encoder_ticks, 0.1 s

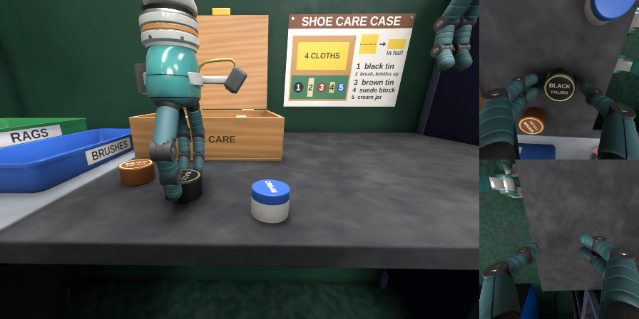R joints 140 96 -88 118 113 -96 53, 435 -293 180, 0 -1 -100, 100 -1 0, 63, tips 0 -41 145, 12 40 147, -12 40 147. L joints 111 55 -71 120 -89 91 -91, 425 75 31, 0 0 -100, -100 0 0, 65, tips 0 42 146, 12 -40 147, -12 -41 147. Torso joints 330. Base. Head 0 17. Camera 182 0 126, 96 0 -29, 0 -100 0
3640,3136,1044,3387,3335,960,2645,63,0,-41,145,12,40,147,-12,40,147,3311,2676,1246,3409,1034,3080,1018,65,0,42,146,12,-40,147,-12,-41,147,330,0,0,2048,2048,2243

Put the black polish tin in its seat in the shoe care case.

3640,3136,1044,3387,3335,960,2645,64,0,-41,145,12,40,147,-12,40,147,3306,2675,1243,3409,1027,3076,1018,66,0,42,146,12,-41,147,-12,-41,147,330,0,0,2048,2050,2242
